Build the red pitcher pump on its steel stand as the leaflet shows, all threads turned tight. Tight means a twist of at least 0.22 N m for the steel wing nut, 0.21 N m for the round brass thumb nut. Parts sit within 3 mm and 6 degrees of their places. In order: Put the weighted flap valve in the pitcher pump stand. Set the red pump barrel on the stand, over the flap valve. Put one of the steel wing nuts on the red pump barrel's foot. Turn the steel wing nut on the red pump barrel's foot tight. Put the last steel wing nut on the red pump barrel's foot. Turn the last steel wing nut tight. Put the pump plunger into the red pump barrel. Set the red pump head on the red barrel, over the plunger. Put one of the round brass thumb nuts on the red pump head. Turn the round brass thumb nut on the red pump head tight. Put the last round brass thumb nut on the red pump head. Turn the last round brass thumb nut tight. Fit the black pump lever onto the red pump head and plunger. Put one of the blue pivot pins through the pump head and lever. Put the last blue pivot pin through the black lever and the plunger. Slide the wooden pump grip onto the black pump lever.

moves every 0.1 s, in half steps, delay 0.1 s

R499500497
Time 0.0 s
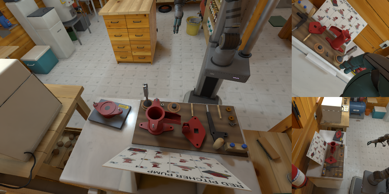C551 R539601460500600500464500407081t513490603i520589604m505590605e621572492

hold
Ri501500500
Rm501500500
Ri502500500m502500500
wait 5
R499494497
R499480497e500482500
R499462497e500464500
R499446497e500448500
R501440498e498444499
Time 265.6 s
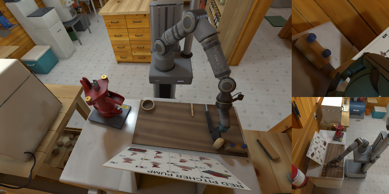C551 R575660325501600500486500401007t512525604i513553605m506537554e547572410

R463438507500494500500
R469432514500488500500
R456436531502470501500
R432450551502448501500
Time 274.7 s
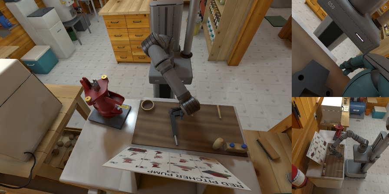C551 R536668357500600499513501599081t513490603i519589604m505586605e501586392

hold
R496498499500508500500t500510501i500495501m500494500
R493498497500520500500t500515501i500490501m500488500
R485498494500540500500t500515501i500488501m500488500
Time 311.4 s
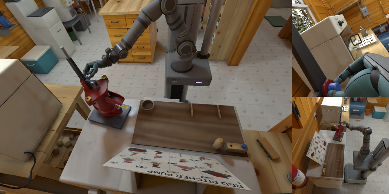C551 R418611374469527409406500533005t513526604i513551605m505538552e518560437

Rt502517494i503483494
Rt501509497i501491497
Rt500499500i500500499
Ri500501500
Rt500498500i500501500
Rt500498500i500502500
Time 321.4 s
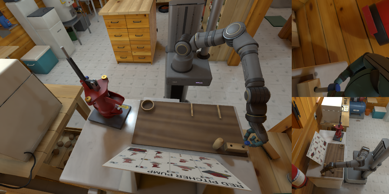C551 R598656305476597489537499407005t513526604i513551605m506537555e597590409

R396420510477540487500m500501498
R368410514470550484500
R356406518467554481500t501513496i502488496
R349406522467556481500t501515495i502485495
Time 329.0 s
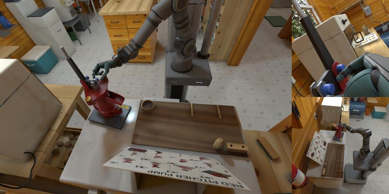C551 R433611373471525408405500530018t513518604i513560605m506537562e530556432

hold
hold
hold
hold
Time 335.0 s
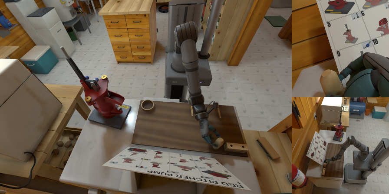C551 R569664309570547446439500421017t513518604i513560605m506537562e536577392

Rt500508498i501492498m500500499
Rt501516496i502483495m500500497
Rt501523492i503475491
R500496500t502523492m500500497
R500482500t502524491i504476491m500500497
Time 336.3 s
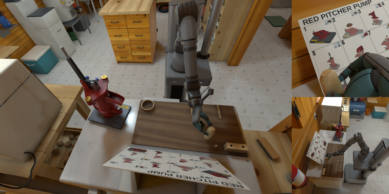C551 R554644316560547436427500432013t513521604i512557605m506537554e537563408

R376392558500538500500
R373392559500538500500
R373392559500540500500
R371394558500540500500
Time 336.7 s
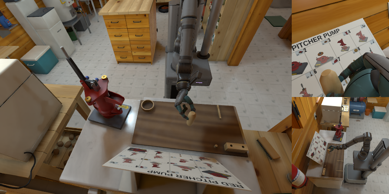C551 R533626325545547424414500449013t513521604i512557605m506537553e544554429

R371396558500540500500
R371398558500540500500
R369398559500540500500
R369400559500542500500
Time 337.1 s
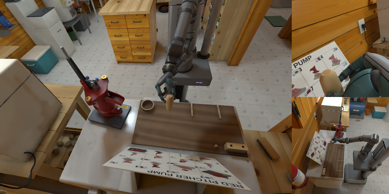C551 R511609335527547416405500470013t513521604i512557605m506537553e552553445

R367400559500542500500
R367402559500542500500
R367404559500542500500
R367406559500542500500
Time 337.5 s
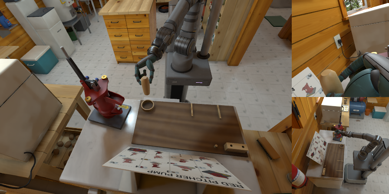C551 R489593345506547412400500493013t513521604i512557605m506537553e556554451

R367406559500542500500
R366408561500542500500
R364408560500542500500
R364412560499542502500
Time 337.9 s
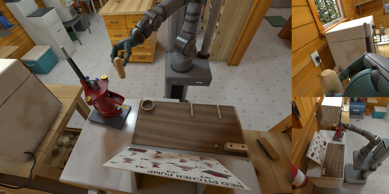C551 R466577355486547413401501516013t513521604i512557605m506537553e557554447

R362414559499542502500
R362416559499544502500
R360418560500544500500
R364420560500544500500t501526490m500501499
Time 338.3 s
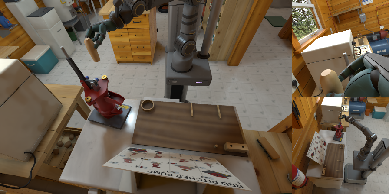C551 R443563365465547419408500540013t513521604i512557605m506537553e549553439

R372426556499540502500
R395440546499534502500
R422456532499524502500
R455474517499514502500
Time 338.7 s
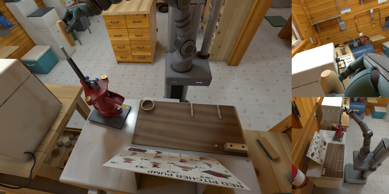C551 R422551374449547428419501558013t512522604i513557605m506538552e533555434

hold
hold
hold
hold
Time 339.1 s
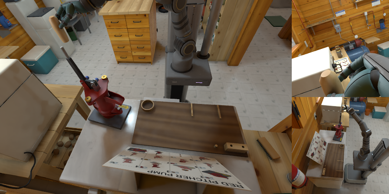C551 R418549376445547431421500562013t512522604i513557605m506538552e528557432

hold
hold
R501498496
hold
hold
Rt504526490
R501500498
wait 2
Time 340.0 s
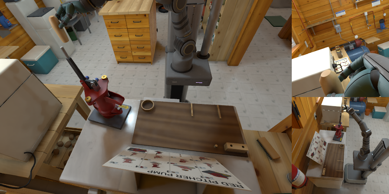C551 R418549376445547431421500562013t512521604i513557605m506538552e528557431

R493502485
R486504474
R480506463498500499500
R482508463
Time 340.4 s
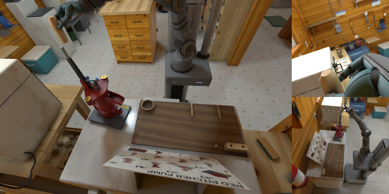C551 R417549374445547431421500562014t513521604i513557605m506538552e527557430

R486510474497500501500
R492512486
R498512495
R501512498
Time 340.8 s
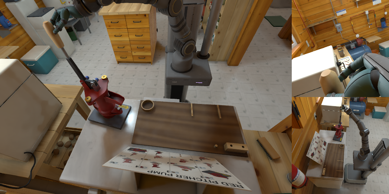C551 R415551369445546430421501562014t513521604i513557605m506538552e523559428

hold
hold
hold
hold
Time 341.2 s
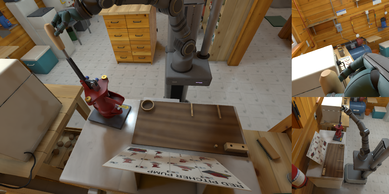C551 R415553369445546430421501562014t513521604i513557605m506538552e524559428

hold
hold
hold
hold
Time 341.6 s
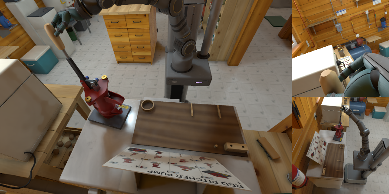C551 R415553369445546430421501562014t513521604i513557605m506538552e524559428

hold
R500510500
R500522500
R500534500
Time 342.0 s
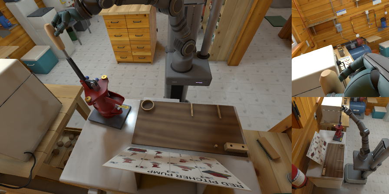C551 R415553369445546430421501562014t513521604i513557605m506538552e524559428

R501540498
R501542498
R499542497
R498534499
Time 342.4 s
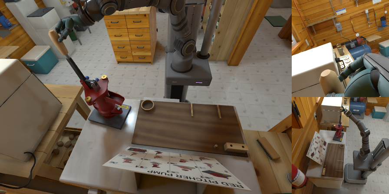C551 R415559369445546430421501562014t513521604i513557605m506538552e526558429

R501524498
R501514498
hold
hold
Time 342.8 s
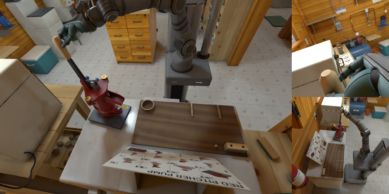C551 R415564369445546430421501562014t513521604i513557605m506538552e527557429

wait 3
Rt501516495i502484495
Rt500503500i500497500
Rt500499500i500501500
Rt500499500i500501500
Rt500499500i500502500
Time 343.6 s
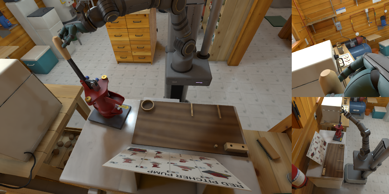C551 R415564369445546430421501562016t513520604i512559605m506538552e527557429

Rt500498500i500502500
Rt500492500i501508500m500499503
Rt500490500i501509500m500499506
Rt500493500i500506500m500499507
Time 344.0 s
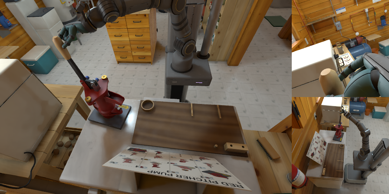C551 R415564369445546430421501562020t513517604i513562605m506538553e527557429

Rm500499506
Rm500500504
hold
R504496506
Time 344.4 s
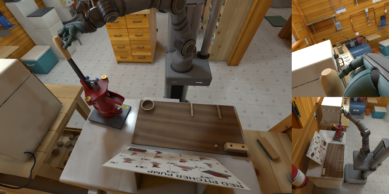C551 R415564369445546430421501562030t513510604i513568605m506536561e527557429

R514486518m499500501
R528476534
R538468546m500500501
R546468558
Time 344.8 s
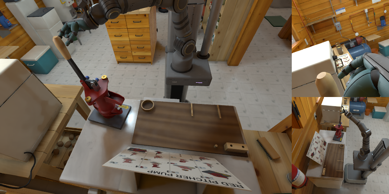C551 R418562373445546430421501562030t513510604i513568605m505536562e529556431

R557472571
R560478578
R558486573
R545492556
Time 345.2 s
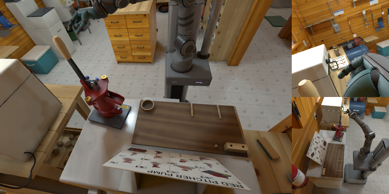C551 R427557385445545430421501562030t513510604i513568605m505537563e540553437

R527496531
hold
R502500501
hold
